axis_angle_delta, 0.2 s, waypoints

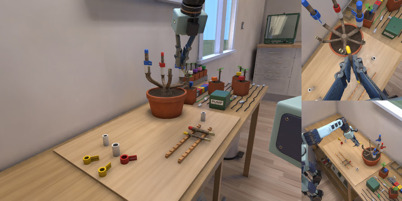R 563 12 274, 46 -11 -88, -24 -97 0, 8. Camera -50 416 376, 86 -38 -33, -42 -91 -4

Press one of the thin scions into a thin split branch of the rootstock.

position: 1.5 1.0 1.7; rotation: -0.19 -0.67 -0.72 9.0; gripper: 0.0
